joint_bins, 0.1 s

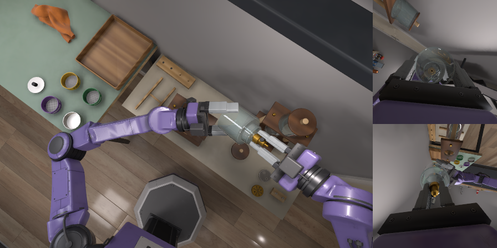R joints 108 50 101 98 -38 -65 -28, 538 -58 1280, 30 81 -51, -92 10 -38, 23. L joints 63 47 122 108 148 13 44, 568 15 1232, 41 -88 23, 37 39 84, 83. Torso joints 767. Base. Camera 428 89 1794, 13 6 -99, 45 -89 0

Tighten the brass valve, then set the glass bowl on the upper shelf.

136 128 118 128 134 132 163 0 128 128 128 128 128 128 128 199 128 128 128 128
